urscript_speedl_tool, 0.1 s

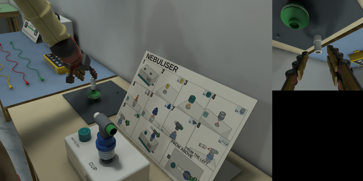R -205 446 931, 11 71 69, -99 0 16, 45. Camera 550, 1 49 87, 100 -1 0

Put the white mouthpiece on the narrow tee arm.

speedl(in_tool([0.005, 0.007, 0.103, 0.00, 0.00, 0.00]), a=5)
rq_move(168)
